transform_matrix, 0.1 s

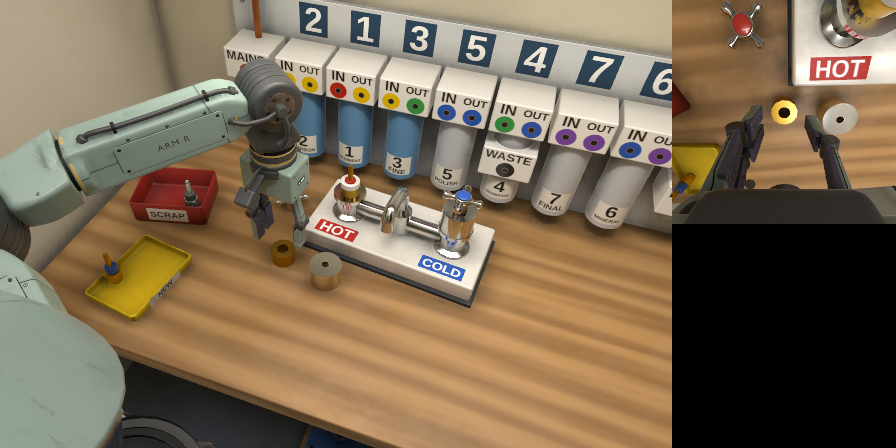R 675 80 68, 0 0 -100, -13 -99 0, 54. Camera 154 -195 689, 65 23 -72, 34 -94 1
matrix: 0.991 -0.134 0.000 0.675 -0.134 -0.991 0.001 0.080 0.000 -0.001 -1.000 0.068; gripper: 0.054

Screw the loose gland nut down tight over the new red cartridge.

matrix: 0.991 -0.134 0.000 0.675 -0.134 -0.991 0.001 0.080 0.000 -0.001 -1.000 0.062
